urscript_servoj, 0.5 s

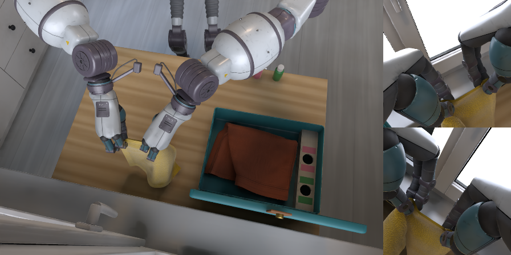R joints 142 40 -119 90 70 -48 65, 920 -197 1051, 11 6 -99, 99 -5 11, 0, tips 21 51 152, 25 72 155, 5 69 154. L joints 120 21 -87 73 79 -45 38, 937 -114 1053, 1 -34 -94, -91 38 -15, 0, tips 23 -54 151, 28 -71 155, 5 -66 153. Torso joints 410. Camera 1217 38 1873, -37 -4 -93, 0 100 -4
servoj([2.4826, 0.7063, -2.0720, 1.5687, 1.2274, -0.8428, 1.1371]) # right
rq_move(255) # right
set_thumb([0.021, 0.051, 0.152]) # right
set_index([0.025, 0.072, 0.155]) # right
set_middle([0.005, 0.069, 0.154]) # right
servoj([2.0934, 0.3638, -1.5244, 1.2701, 1.3819, -0.7928, 0.6642]) # left
rq_move(255) # left
set_thumb([0.023, -0.054, 0.151]) # left
set_index([0.028, -0.071, 0.155]) # left
set_middle([0.005, -0.066, 0.153]) # left
set_torso([0.410])

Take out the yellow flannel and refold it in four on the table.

servoj([2.5082, 0.7789, -2.1245, 1.7386, 1.0919, -0.8836, 1.3291]) # right
set_thumb([0.026, 0.079, 0.138]) # right
set_index([0.029, 0.047, 0.144]) # right
set_middle([0.006, 0.060, 0.150]) # right
servoj([2.0662, 0.4092, -1.5421, 1.4045, 1.3230, -0.7708, 0.7161]) # left
set_thumb([0.026, -0.081, 0.138]) # left
set_index([0.029, -0.048, 0.144]) # left
set_middle([0.006, -0.059, 0.149]) # left
set_torso([0.409])
